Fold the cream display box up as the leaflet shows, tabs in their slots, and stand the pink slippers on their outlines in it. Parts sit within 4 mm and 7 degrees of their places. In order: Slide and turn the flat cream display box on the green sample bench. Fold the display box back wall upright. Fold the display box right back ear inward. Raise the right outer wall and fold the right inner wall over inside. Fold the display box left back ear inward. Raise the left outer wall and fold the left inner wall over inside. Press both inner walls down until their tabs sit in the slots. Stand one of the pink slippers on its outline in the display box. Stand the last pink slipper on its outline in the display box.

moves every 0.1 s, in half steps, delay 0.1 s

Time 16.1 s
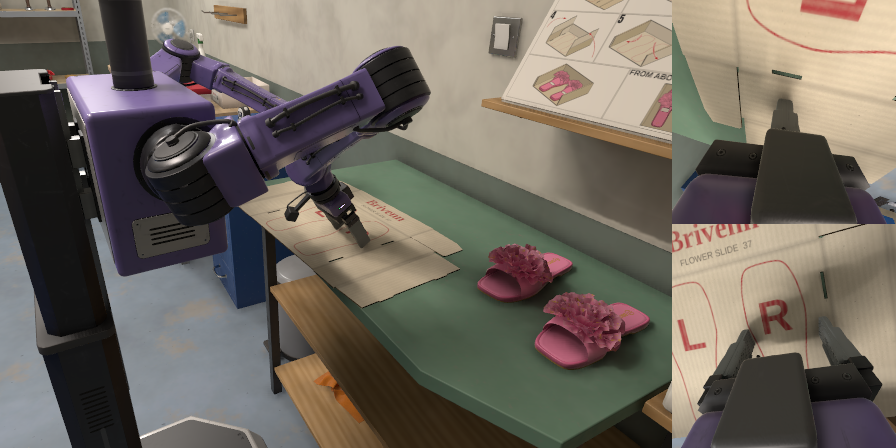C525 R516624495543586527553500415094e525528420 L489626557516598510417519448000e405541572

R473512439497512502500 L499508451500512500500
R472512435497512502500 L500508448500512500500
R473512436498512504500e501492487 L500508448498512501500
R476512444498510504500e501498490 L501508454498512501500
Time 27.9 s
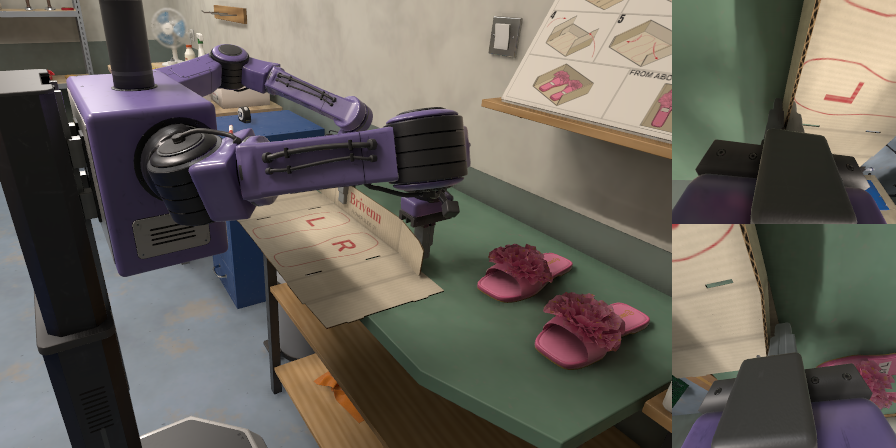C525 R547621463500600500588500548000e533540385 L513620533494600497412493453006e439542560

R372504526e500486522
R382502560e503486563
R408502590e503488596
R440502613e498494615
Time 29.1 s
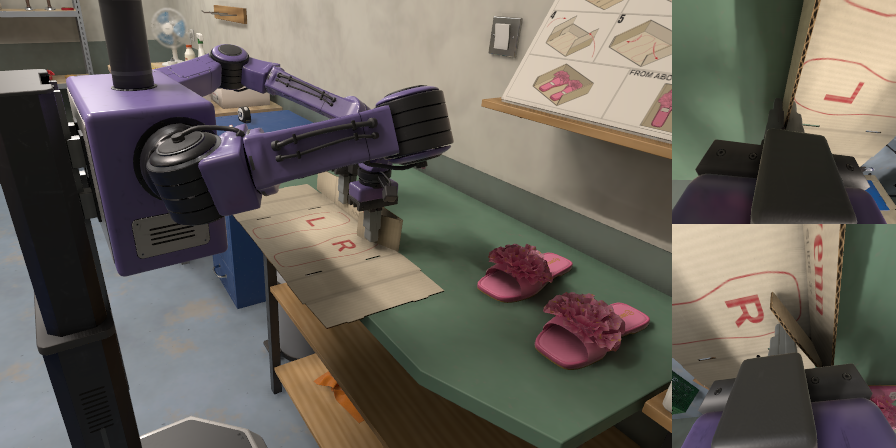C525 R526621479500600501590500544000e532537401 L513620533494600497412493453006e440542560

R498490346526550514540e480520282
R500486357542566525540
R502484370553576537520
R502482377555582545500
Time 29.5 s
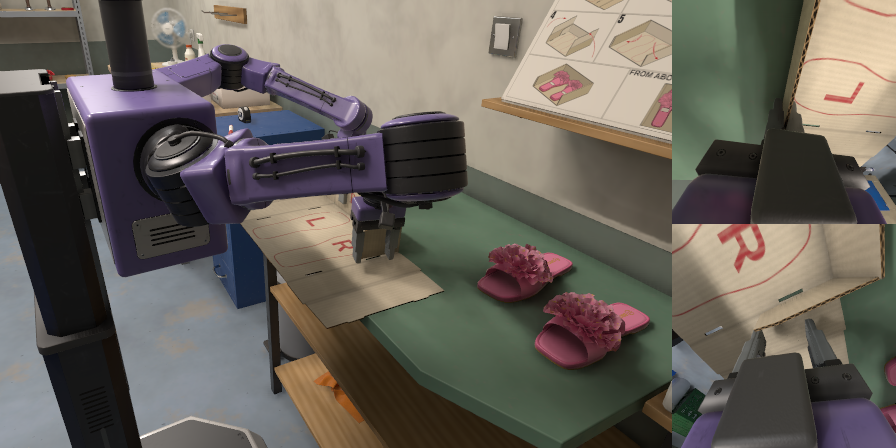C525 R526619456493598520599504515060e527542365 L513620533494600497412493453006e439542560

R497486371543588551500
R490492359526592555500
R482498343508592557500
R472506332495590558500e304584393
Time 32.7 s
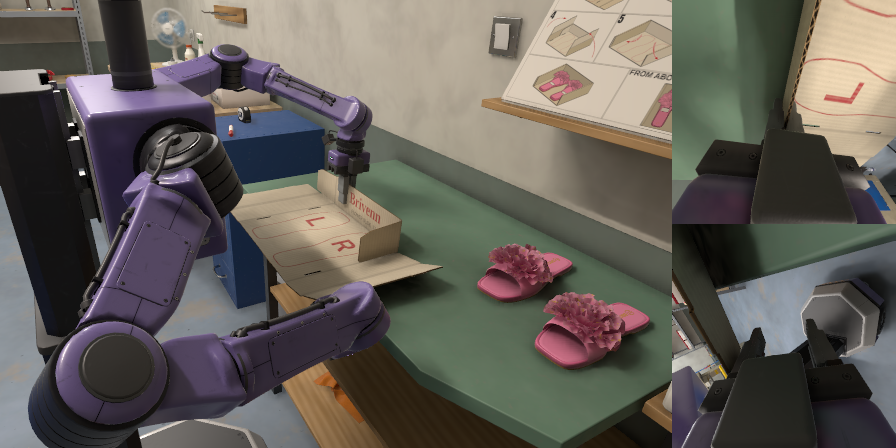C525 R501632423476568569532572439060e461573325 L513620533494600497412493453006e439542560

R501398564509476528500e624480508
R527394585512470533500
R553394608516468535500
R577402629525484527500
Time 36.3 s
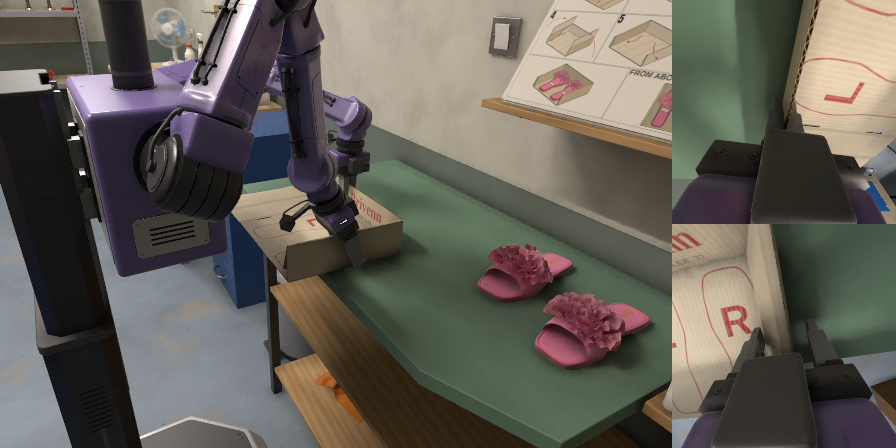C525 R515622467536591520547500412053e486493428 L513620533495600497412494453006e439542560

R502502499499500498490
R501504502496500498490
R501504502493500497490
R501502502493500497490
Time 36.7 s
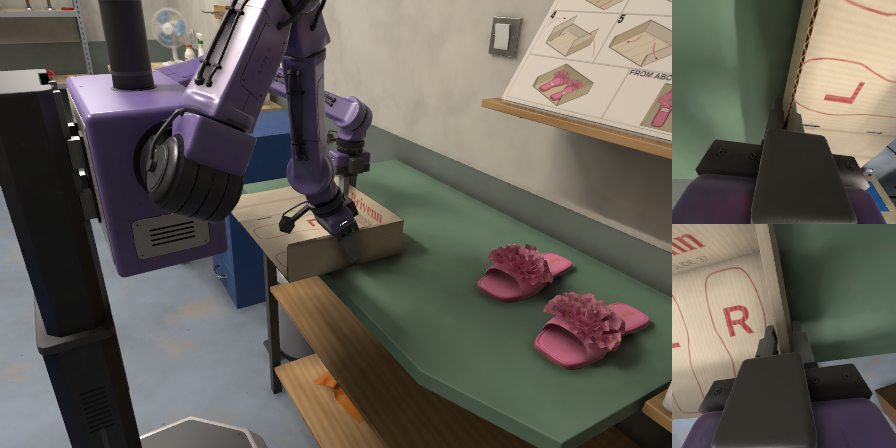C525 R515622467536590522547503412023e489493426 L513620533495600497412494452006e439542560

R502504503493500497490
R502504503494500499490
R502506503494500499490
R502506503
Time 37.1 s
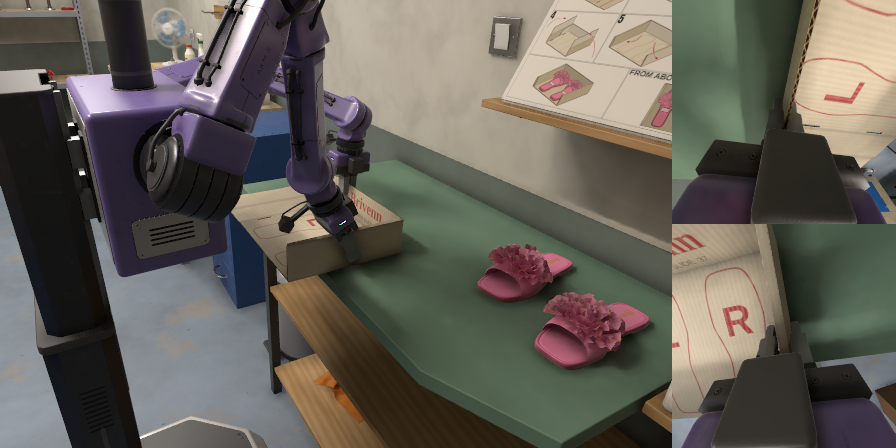C525 R515621467536590522547503412020e489493426 L513620533495600497412494453006e439542560

hold
hold
R503506501488500493500e466504532 L500510500500500500540
R505508497482500490500e455506541 L495510508500500500540
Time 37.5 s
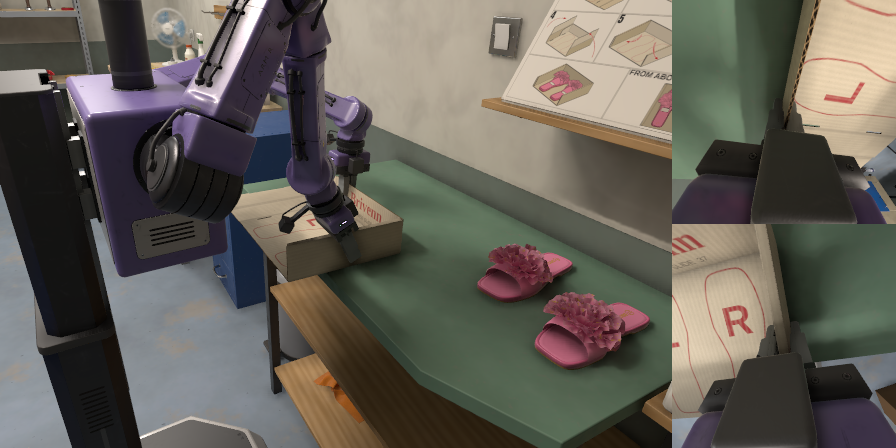C525 R515621467536590522547503412020e489493426 L513620533495600497412494453011e439542560

R503510493482500490490e455506541 L475504550503500493540
L445500595507500488540
R502508492488502493491 L418500627507500488527
R500508493488502493491 L398502630e369504556
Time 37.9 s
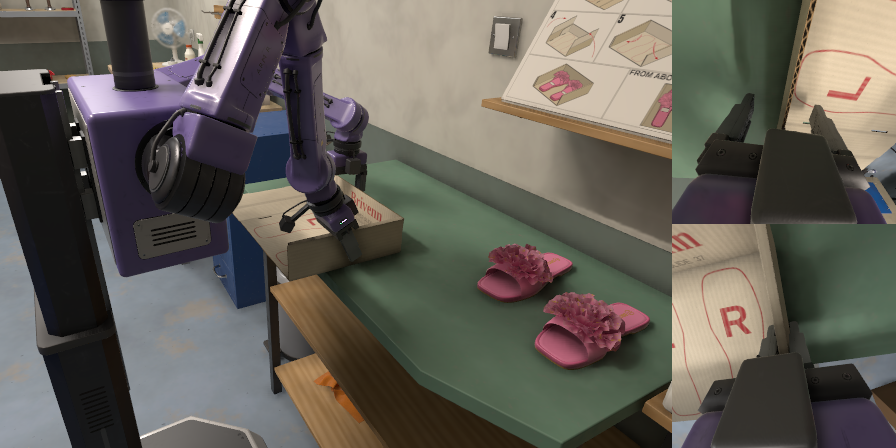C525 R516622467538590520547499412017e486493428 L509621541498600499412498452094e430542565

R501508494488502493492 L381502589e366508546
R503510493490500495492 L373504535e366512537
L378502470
R503508493 L397500419
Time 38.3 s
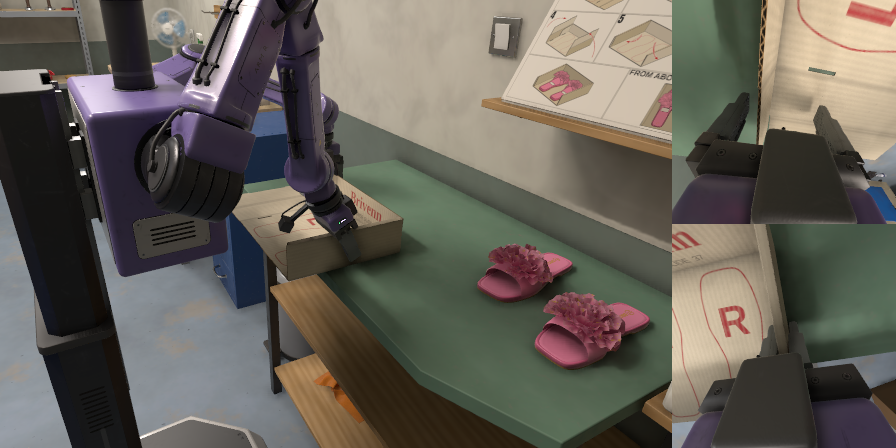C525 R516622467538590519547498412016e486493428 L491622554500600500412500452094e410543572

L436500382
L474500364
L522502364e585482483
L559502378
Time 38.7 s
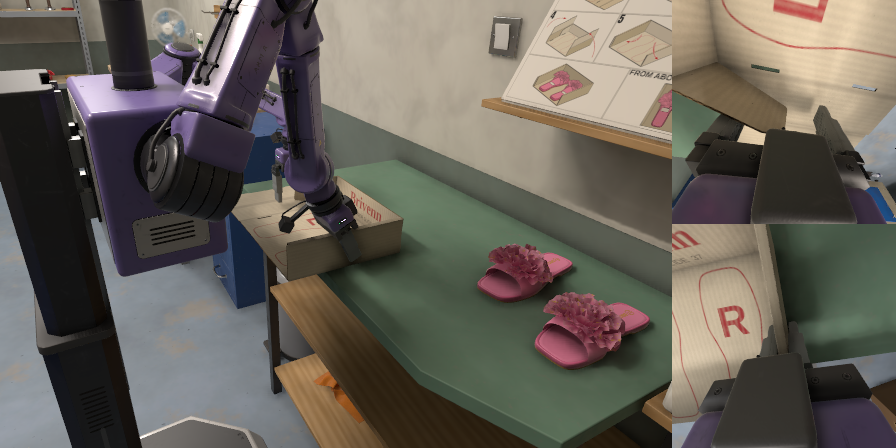C525 R516622467539590519548498412015e486493429 L481622538501600500412501452094e410541571

L591502405
R502508496492502495500 L606500436
L584500464
L545498488499500498500
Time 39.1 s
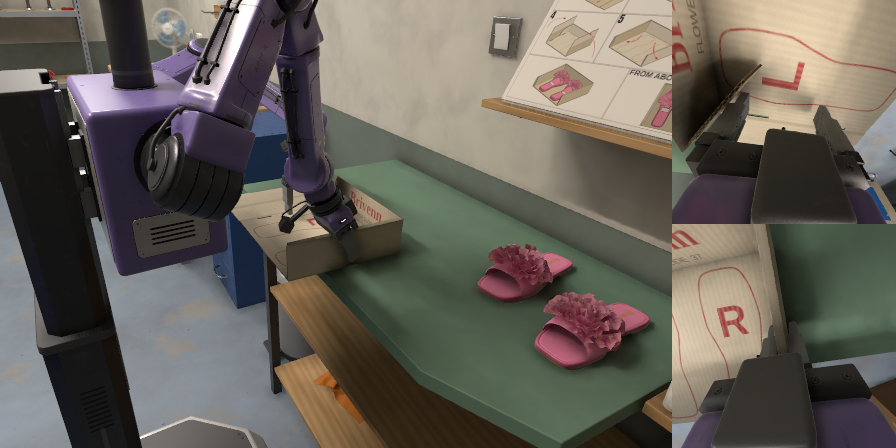C525 R516622467539590518547497412015e485493429 L493622523499600501412500452093e429539565

L479500516499496498500e471508514
L423498543499490498500
L383496566496480498500
L370492579491468494466
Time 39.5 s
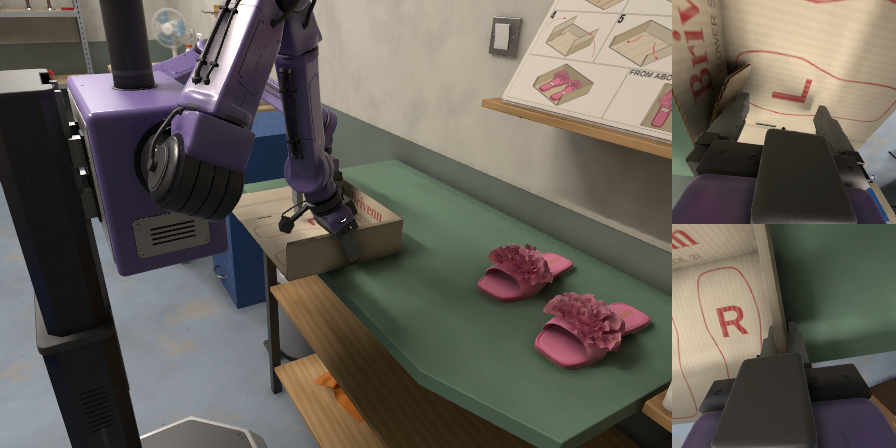C525 R516622467539590518547497412014e485493429 L491622525500600500413500450094e421539569

L376484580474452486500
L386478578456438476500
L398472571442426473500
L404472569434420476500
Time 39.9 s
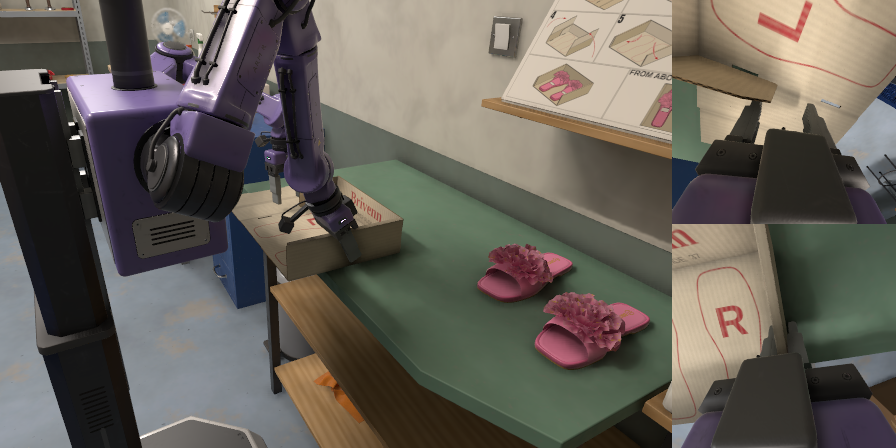C525 R516622467539590517547496412014e485493430 L472619538510599487428498430060e385547572

L401478571436414489500
L394486578439410506500
L380498587446408523500e376560416
L370506594451408539500
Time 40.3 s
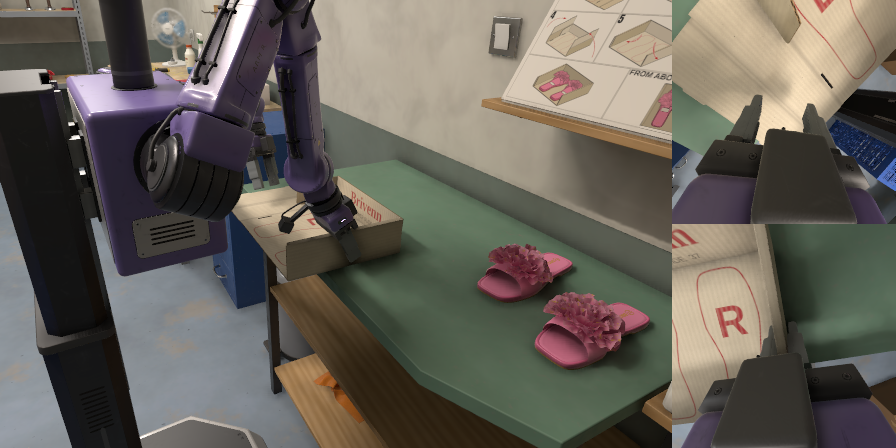C525 R516622467539590517547496412014e485493430 L459616547526590466459478411060e361558563

L361516595457408547500
L360528589458410549500
L378560558458422534500
L406592520459436517500
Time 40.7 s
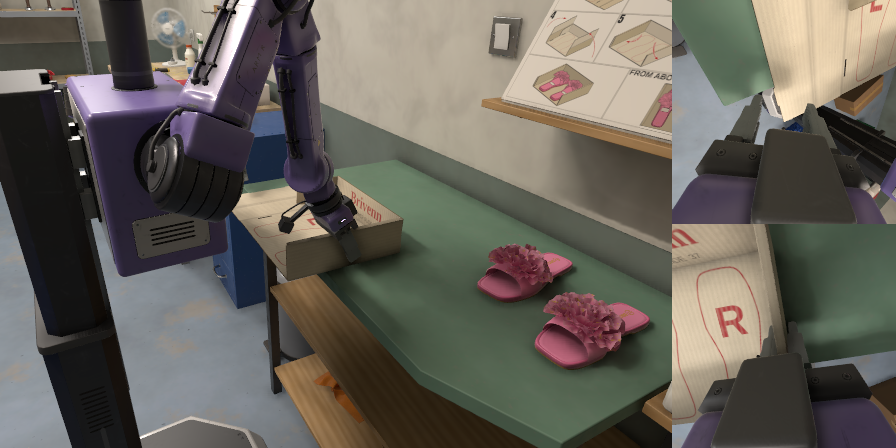C525 R516622467539590517547496412014e484493429 L436618563527586456518451415060e345563550

L447622477463456495500
L482634447468470480500e481540463
L520628425475482476500e494542480
L541610416481490479500e508540497
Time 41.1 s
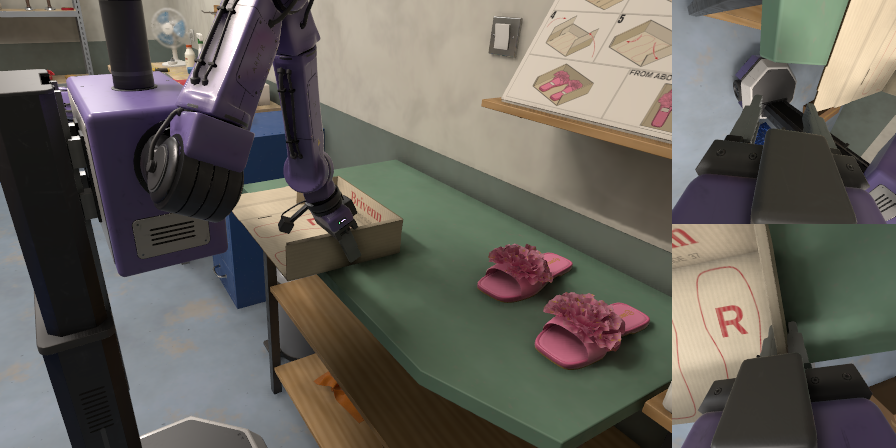C525 R516622467539590517547496412014e484493429 L428636560539575447536435433060e341568543

L540574433
hold
hold
hold
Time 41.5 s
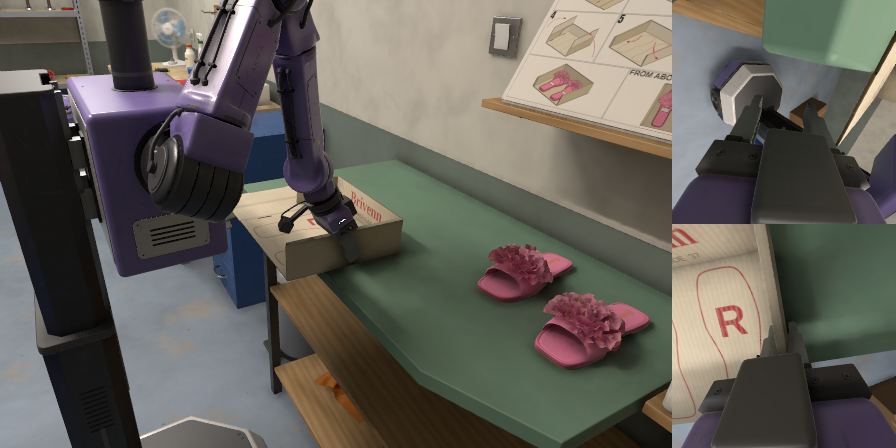C525 R516622467539590517547496412014e484494429 L433647551546569444533428439060e343571544

hold
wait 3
L500498500
hold
hold
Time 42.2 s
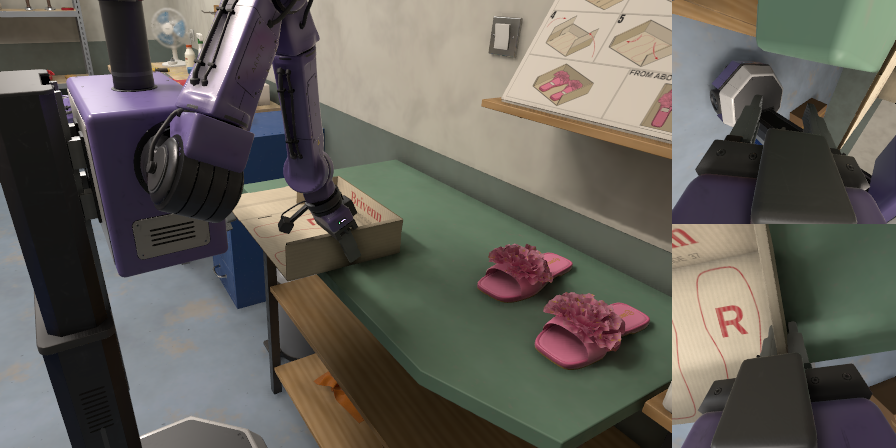C525 R516622467539590517547496412014e484494430 L433647550546569444533428439060e343571544

L502500499
hold
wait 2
L509472492
L518444484
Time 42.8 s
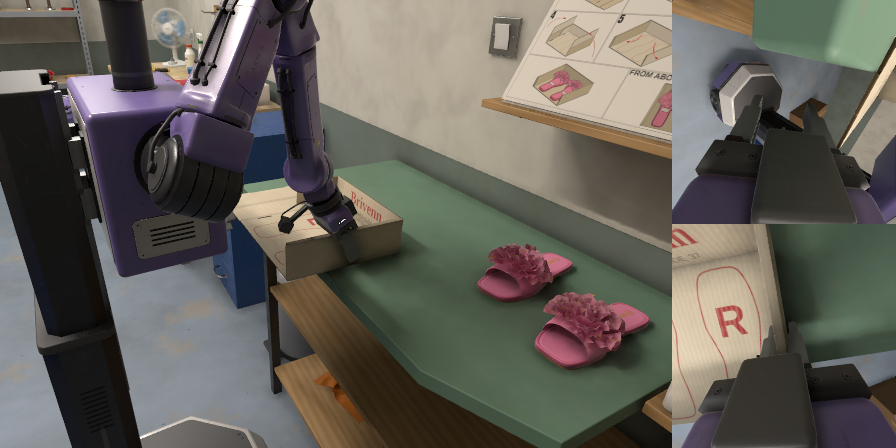C525 R516622467539590517547496412014e484494429 L433647550546569444533428439060e343571544

L527418468498502501500
L529410457497504502500e489484490
L533408452493508504500e500486504
L536408456487512506500
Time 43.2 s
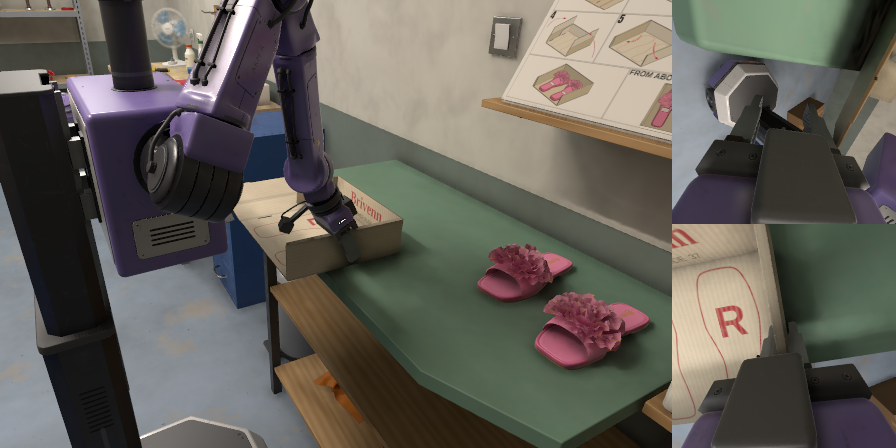C525 R516622467539590517547496412014e484494430 L437635546545569443533428439059e341568543

L542404461480518506500
L553398468472524509500
L584394479465530508500
L618394488461532506500
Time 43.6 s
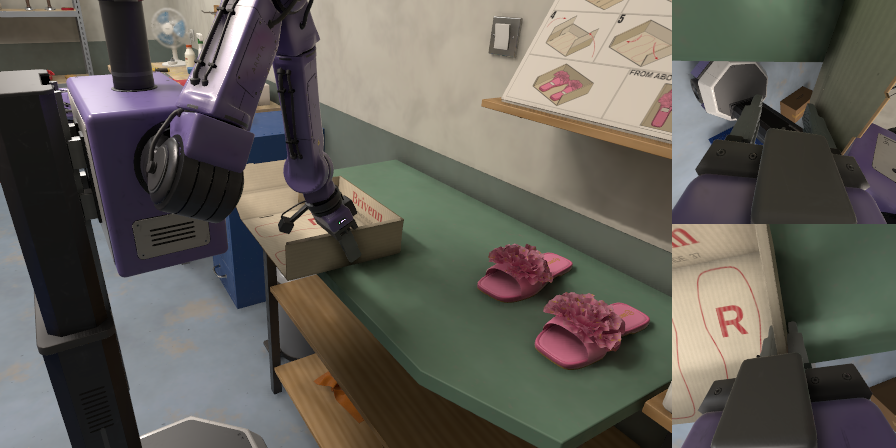C525 R516622467540590517547496412014e484494430 L443621540537564433530423444059e348564552

L649400494462516493500
L660410497468496480500
R498508494493496500492 L636432481481482479500
R497506495493496500492 L596454464497478485500
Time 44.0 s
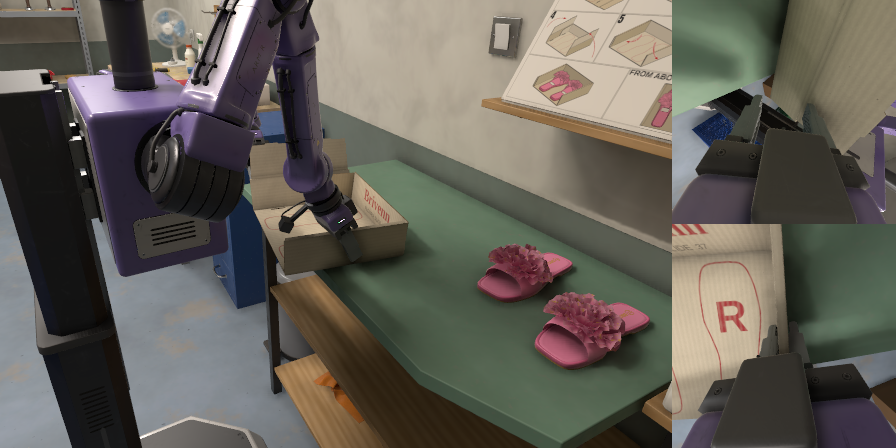C525 R517622467541590516545496411015e483494430 L464606538532549419523413457059e369555567

R496506498496496500493 L561476451515484497500
L543492446530490509500
L536504448545496521500
L534514457555498529500
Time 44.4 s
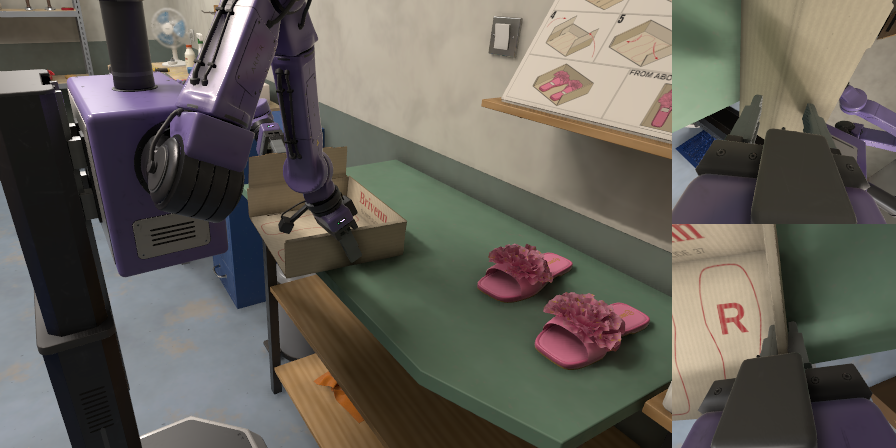C525 R516622467541590516545496411014e483494430 L475602531538554425525416452059e373553569

L530524469557498530500
L529530482551498524500
L521534503531498515500
L515532519510498505500
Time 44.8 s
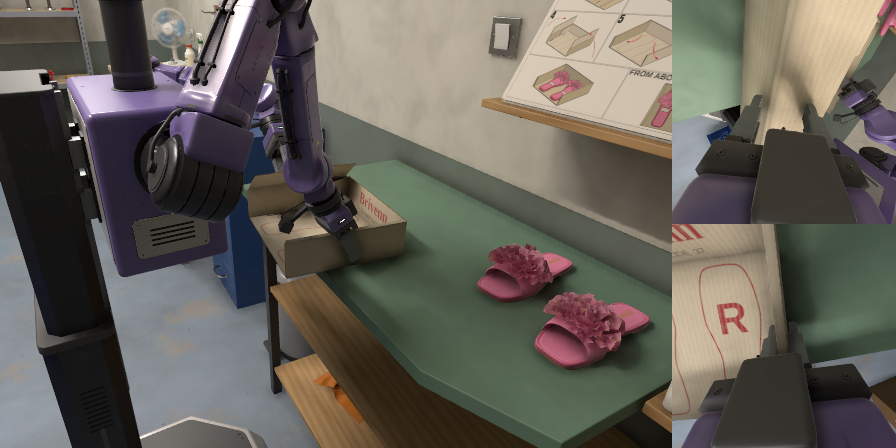C525 R516622467541590516545496411014e483494430 L479604526529578444536437431060e383545571

L506528524497498499500
L500524522493498497500
L498522516
L498522508
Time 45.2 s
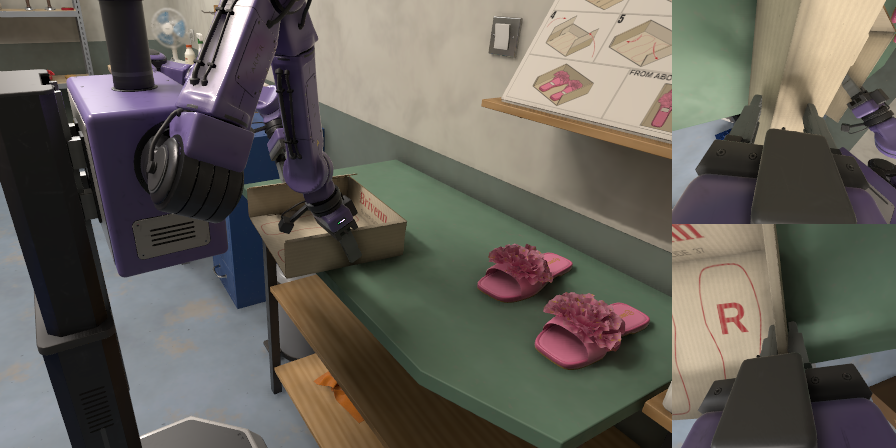C525 R516622466540590516545496411014e483494430 L480608529529578444536437431060e383546572

L500522504504500502500
L501526502510500505500
L503536501525500513500
L504546500542498521500
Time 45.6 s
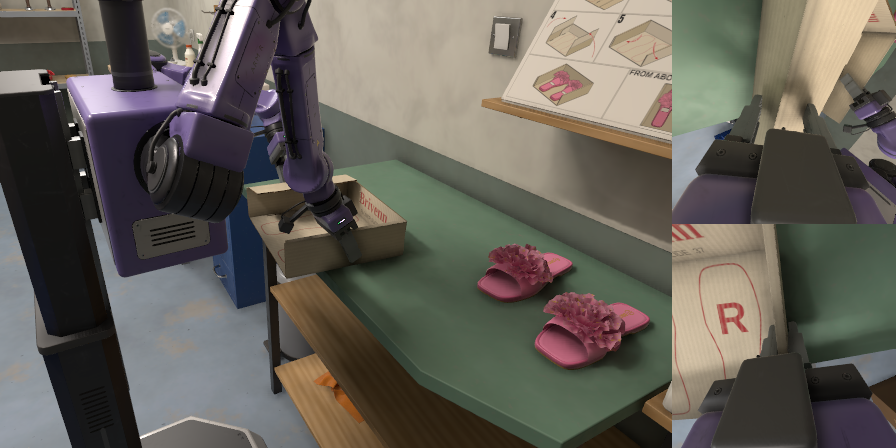C525 R516622466540590516545496411014e483494430 L480610529529579446537438430060e385546572

L512554507563492516500e575452502
L521552515579486508500e584442498
L516546518589484495500
L509536518590484485500
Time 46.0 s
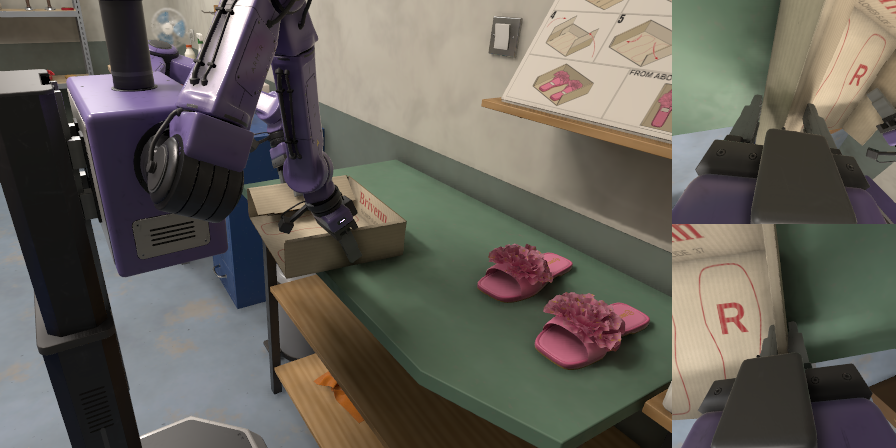C525 R516622466540590516545496411014e483494431 L482617529524594474544466417060e396538572

L501526513579490478500
L498518508561494477500
L499510503539498482500
hold
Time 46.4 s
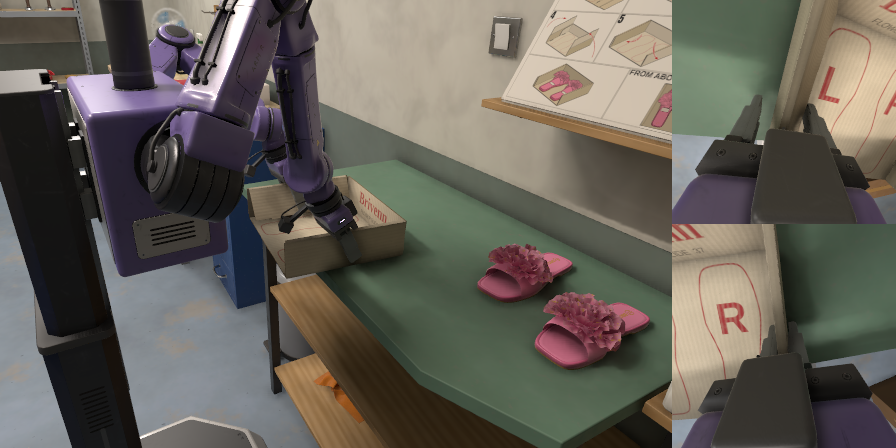C525 R516622466540590516545496411014e483494431 L483621531535593514547496412060e406531570

hold
L499504503
hold
hold
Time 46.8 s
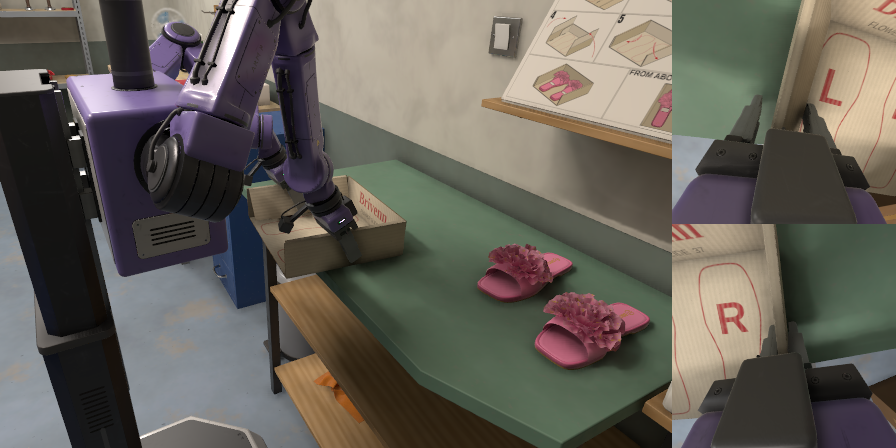C525 R516622466540590516545496411014e483494431 L483622531538591519547499412060e407531569

R514502481493504497540e507500496 L511502538510508505534
R527498461490512495540e519500485 L517502570518516510500
R532494450481514493540e524500482 L514498581528516513500
R530492454477510491540e527500483 L507494569529510515500
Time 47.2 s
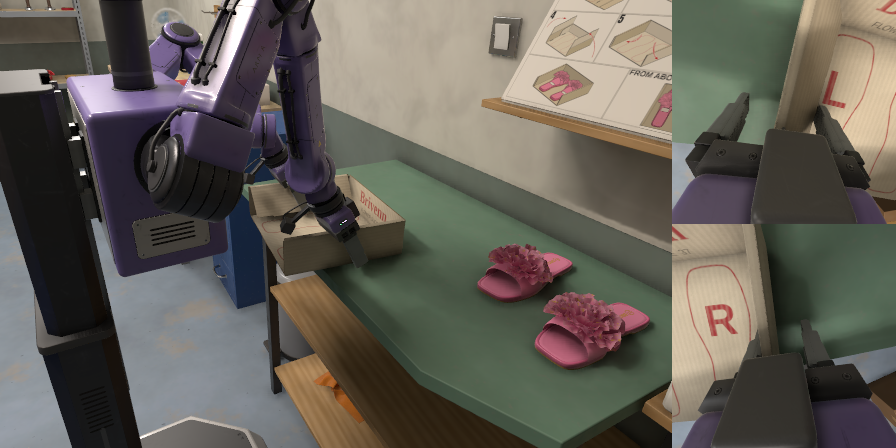C525 R519622463542590511541492409056e485494429 L485622538536590523541507409094e406531569

R538492471480504491538e530504488 L514492558
R552496492e537510490 L532492553513502506500
R581498512e548518490 L560496566
R605500522e561528491 L581500581
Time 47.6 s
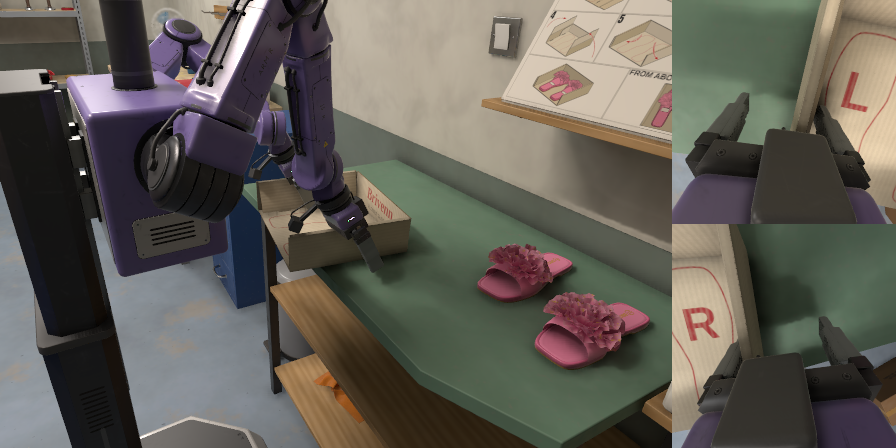C525 R525620462544590505540486409094e491495426 L489621545534590529538515409094e410529568

R610502526e557532499 L589500578
R600504526e547530506 L582500568
R571504514e528524510 L556500550
Re514516510 L528500532
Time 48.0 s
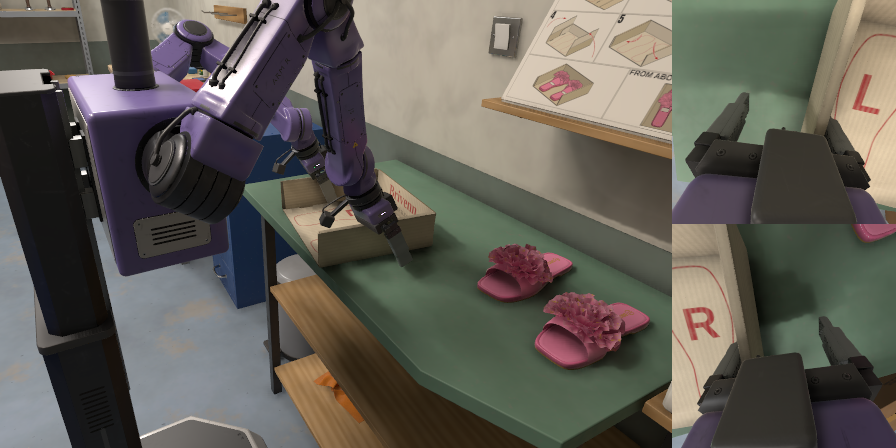C525 R540621467544590505539486409094e499499426 L502621554533590529539516409094e417529567

hold
hold
L498500511
hold
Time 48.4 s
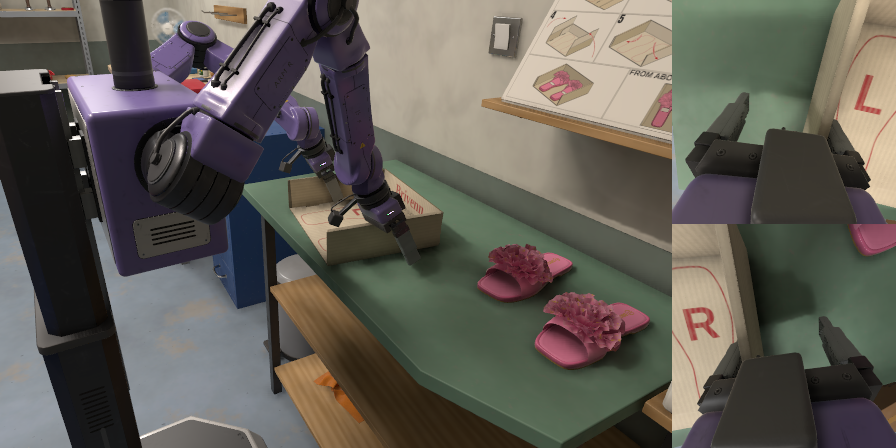C525 R541621468544590505539485409094e499499426 L503621555533590529538515409094e418530567

hold
R501494494504504483500e462494529 L500494507507506486500
R496490498511508474500e452492536 L503490501509512473500
R493508500511508474500e473506536 L502506499508514471500
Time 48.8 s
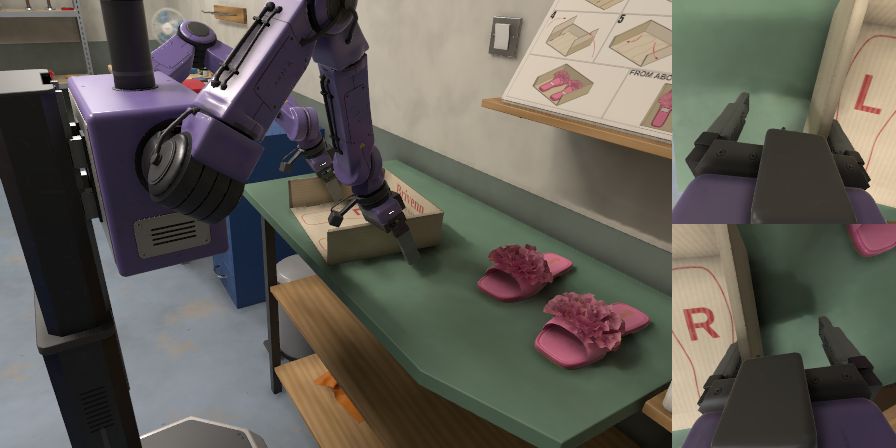C525 R541620468547588506538486409094e499499426 L504620555536589529538515409094e417530567

R494530499e514524525 L500528500506510480500
R498538501e528530518 L500536500
R501528502e519520511 L502528499
R500502504 L502502496
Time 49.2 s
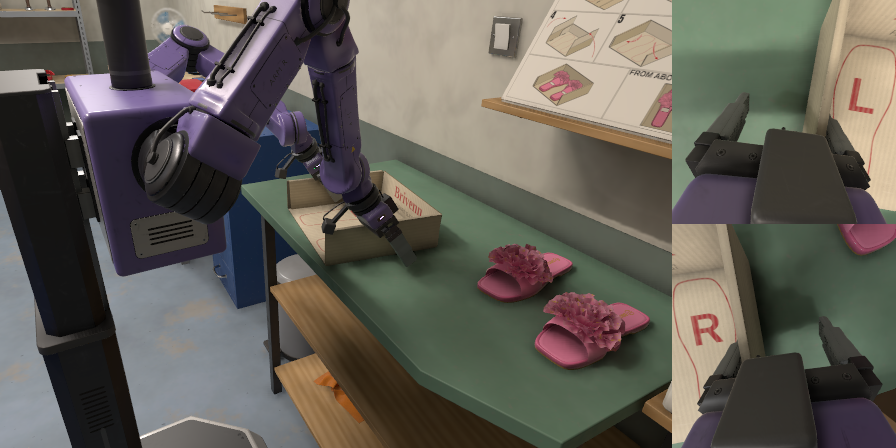C525 R540621468553584509534489407094e499500429 L504621555546584529535512407094e413533569

R501472509497498495500 L502472489
R498436508495500503500e481466455 L501428473500500504500e489466490
R494404506495500515500e503458405 L492388462495496510500e479448485
R492386498491486527500e536466357 L459374488482496524500
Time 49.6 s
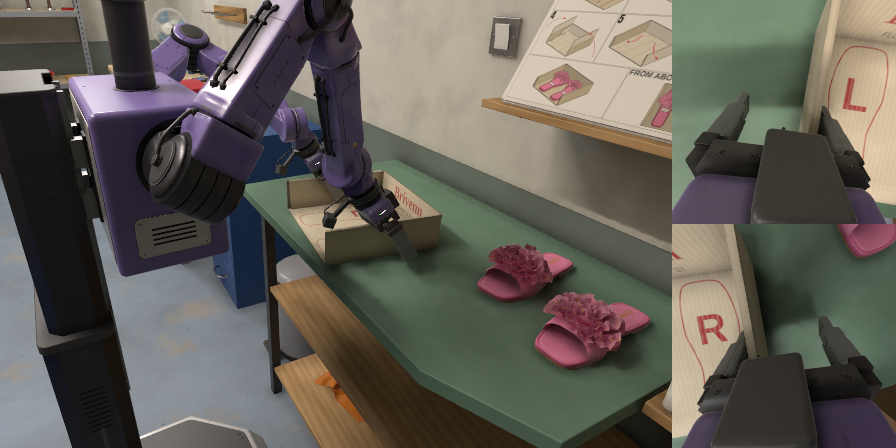C525 R540617470552585508534488407094e497498426 L505616553545585528534512407094e412531569

R491388494487468535500e561490337 L423382528471496536500
R496402493484448534500e570514343 L395402570462496544500
R498422497484438530500e563530369 L386422588458498546500
R499448498487450520500e543528412 L411450569468500535500
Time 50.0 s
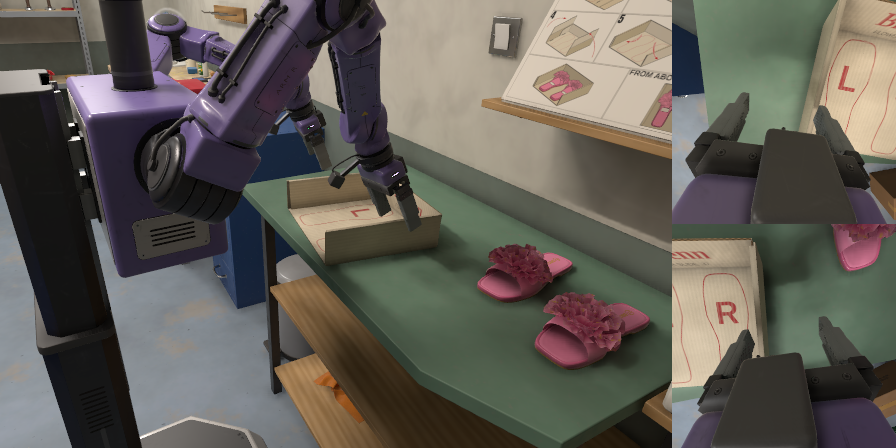C525 R539599469533594509555489417094e506496398 L491597559526596515536505407094e397526568

R501472497e524520453 L446472538
L479488511490502511500
L494496502
hold
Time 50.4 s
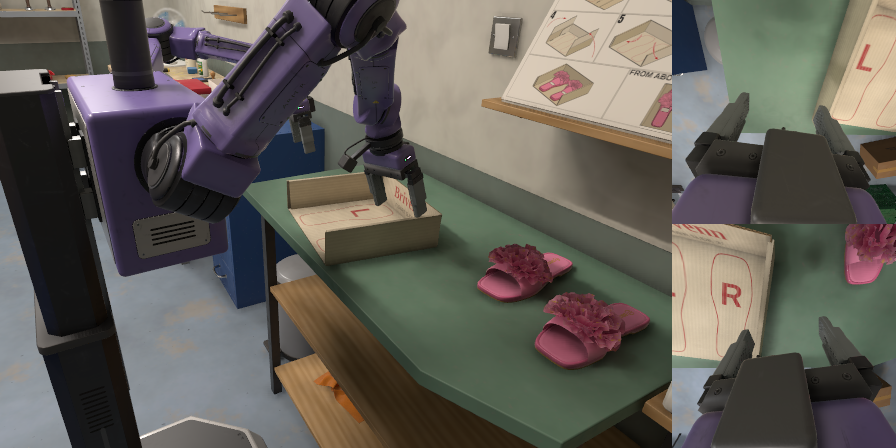C525 R539595468527596510566489425094e509499393 L485593564517598506534500406094e393528569

hold
hold
hold
hold
R497500499 L497500499
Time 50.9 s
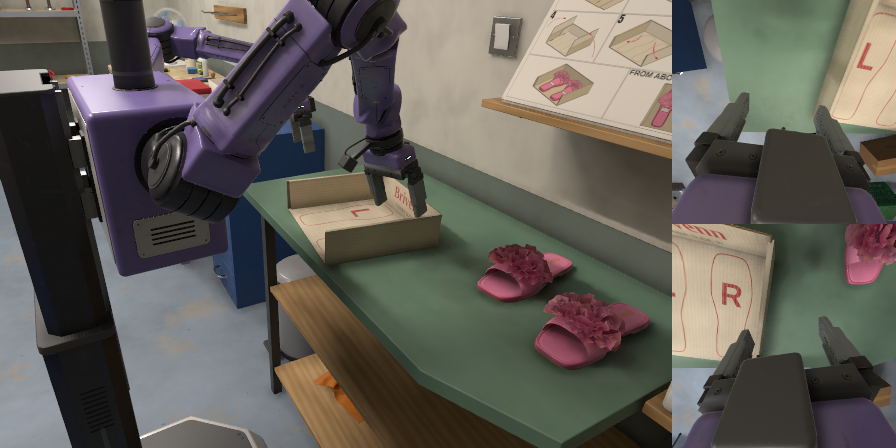C525 R539595468527596510566489425094e509499393 L485593564516599506534500406094e393527568

hold
hold
hold
hold
hold
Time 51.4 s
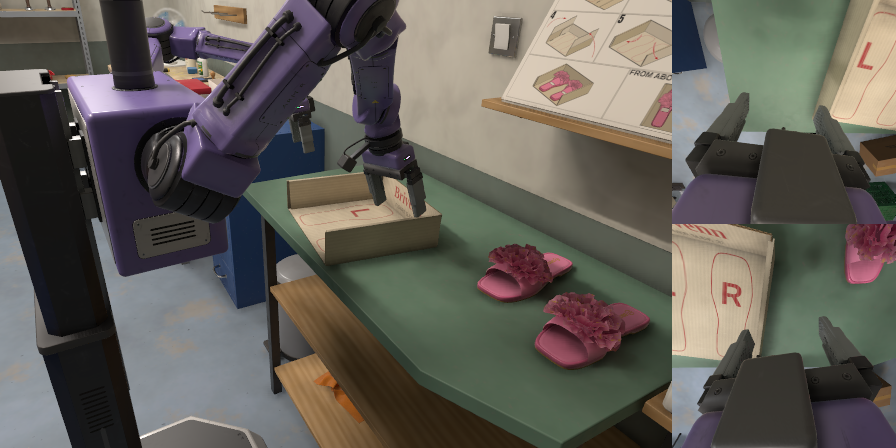C525 R539595468527596510566489425094e509498393 L484593564516599506534500406094e393528568

B503500505
B511500518
B521501534
L502504506500498500500 B525501540
B520500529
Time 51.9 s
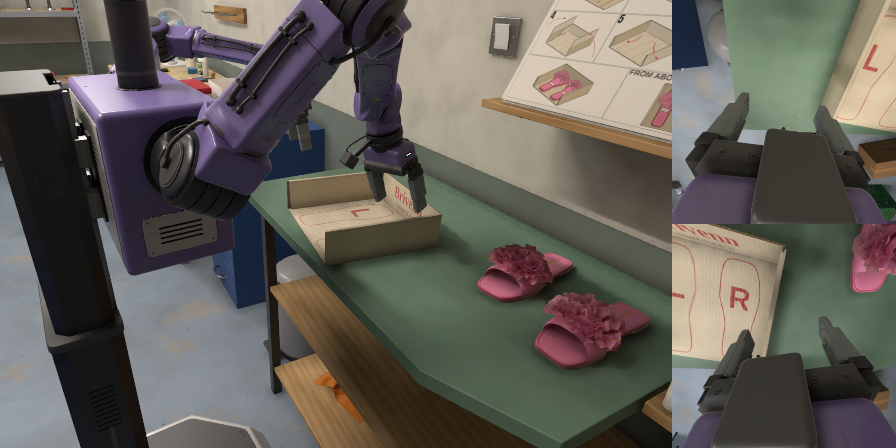C525 R540595478527596512570489430094e518498404 L480593571516598507541500409094e388528570

hold
L499494491
hold
hold
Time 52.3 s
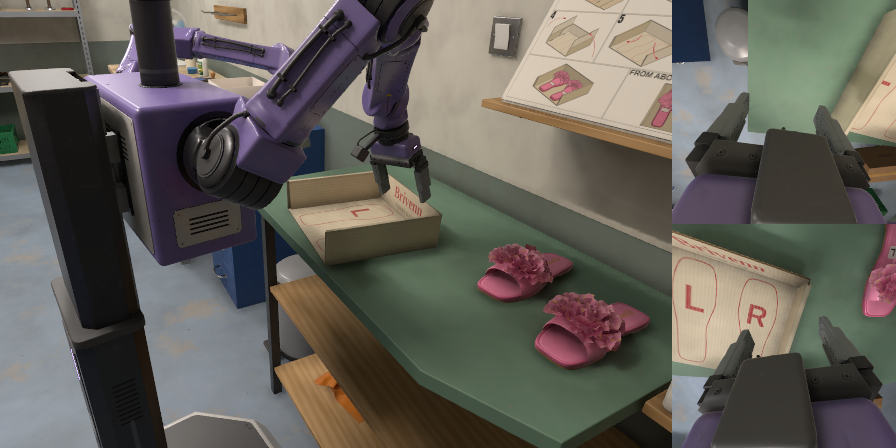C525 R543595486526596512573489432094e521498407 L480594576515599507544500410094e387528571

hold
hold
hold
hold
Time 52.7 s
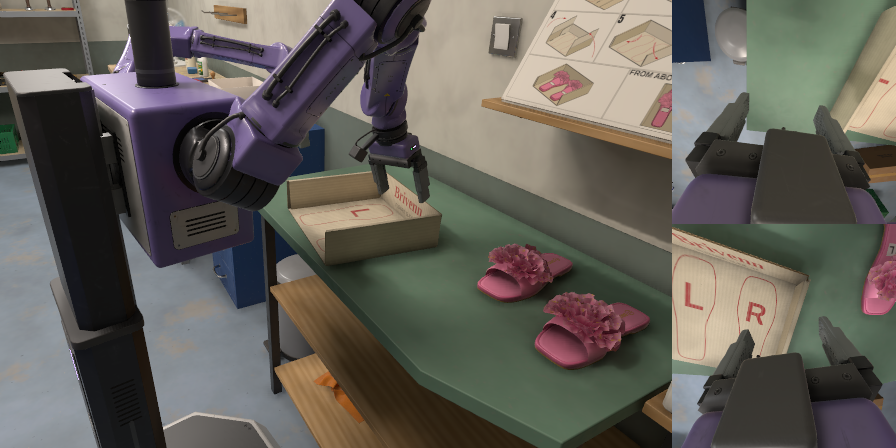C525 R543595485526596512573489432094e520498407 L479594576515599507544500410094e388527571

L498498497
hold
hold
R530502495491466494500
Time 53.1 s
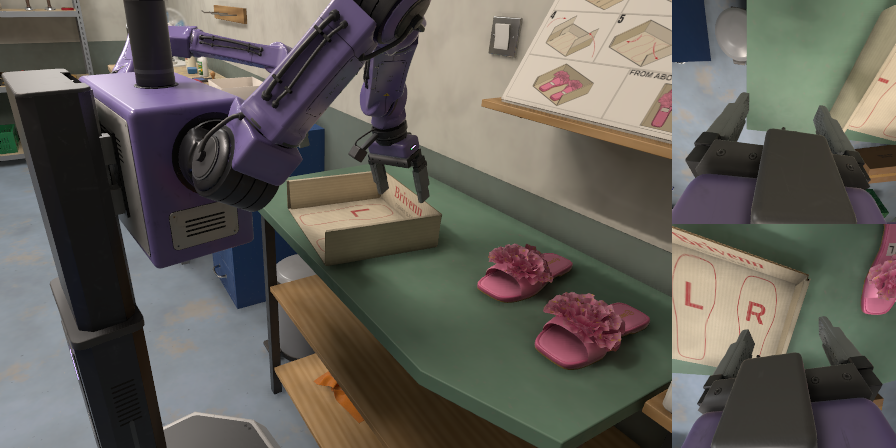C525 R542595485526596513573489432094e521498407 L479593575516598508544500410094e387527571

R560502485483432485500
R587504480474400479500e554554451 L501498497
R599506476472390475500e555562445
R602508477469386475500e553566446
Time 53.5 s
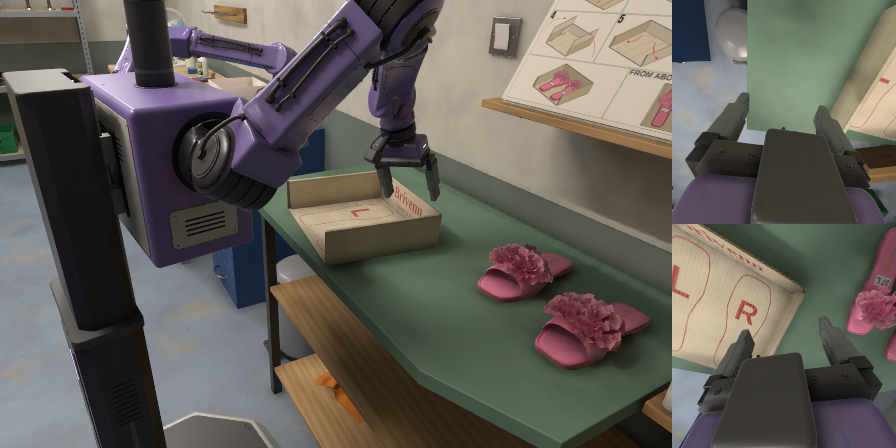C525 R551595483528595514590479462094e527505401 L479593575516598508544500410094e387527570

R602506477468386473500e544564450
R599506476467386471500e538560456
R599504476464388471500e532558460
R601506475463388469500e528554465
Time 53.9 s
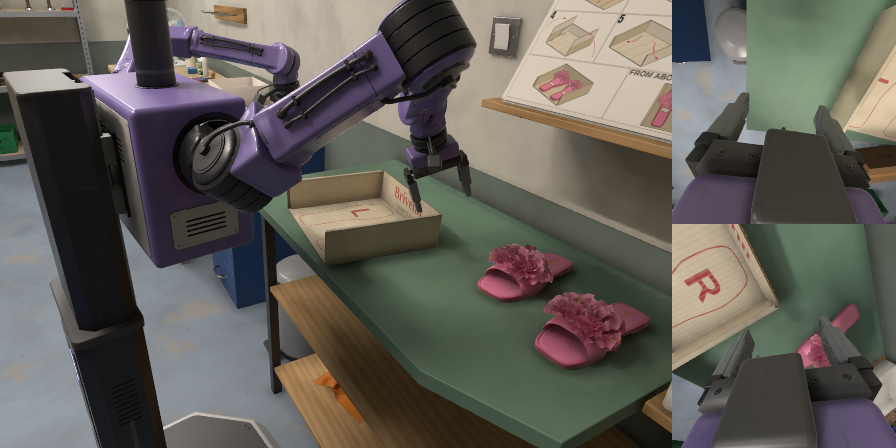C525 R564596480531594516593466516094e532512395 L479593575516598508544500410094e387527570

R602506477463388469500e524552470
R602506477462388470500e521550474
R599506476460390468500e519548478
R597508473459390467500e517546479
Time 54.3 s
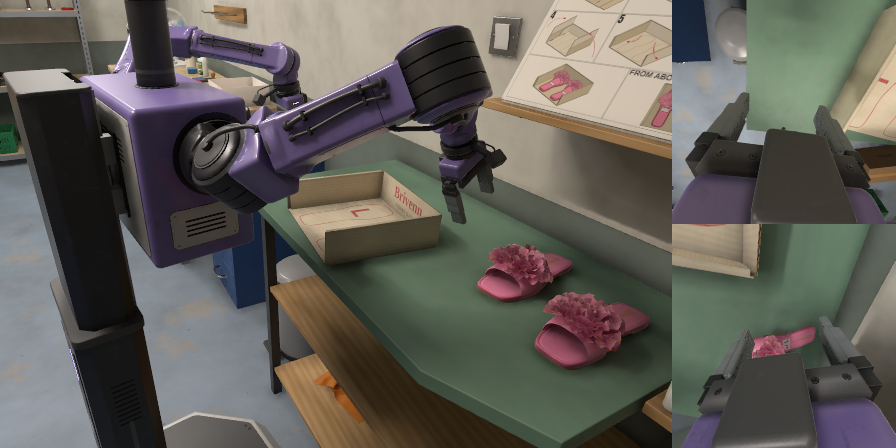C525 R580597477536592518560463571094e536521390 L479593575516598508544500410094e387527570

R596510469458390465500e515544479
R594518461457392466500e511546474
R592530450457392466500 L500500500
R589552435456392464500
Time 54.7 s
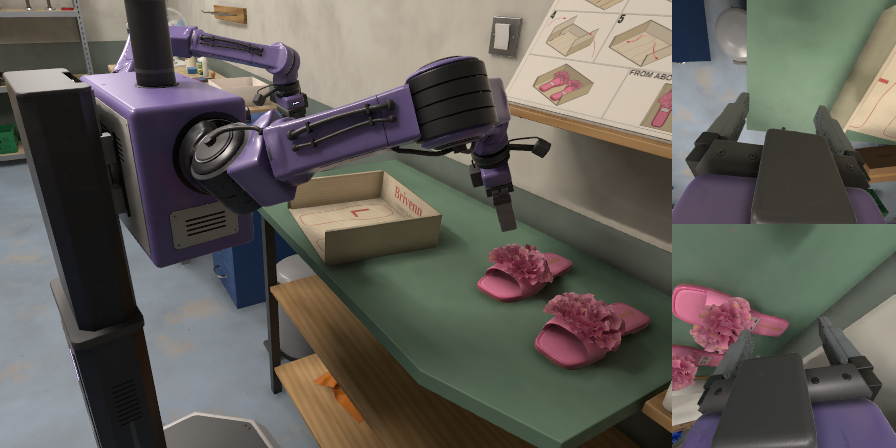C525 R597599471540589521496479598094e539530386 L479593575516598508544500410094e387527571

R582566428459398467500
R560558442469424475500
R534536464
hold
